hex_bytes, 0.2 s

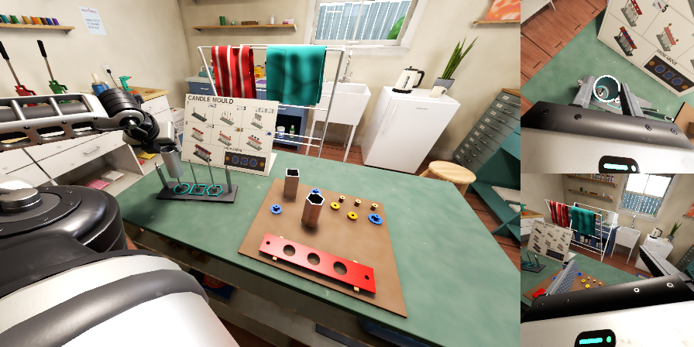R 354 3 74, -1 7 100, 91 -40 4, 110. L -289 273 482, -8 77 63, 99 0 13, 45. Base. Head 41 38. Camera 461, 0 61 79, 100 0 0

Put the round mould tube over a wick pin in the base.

80080080080080080000070880093C800800800AF9800800800800800
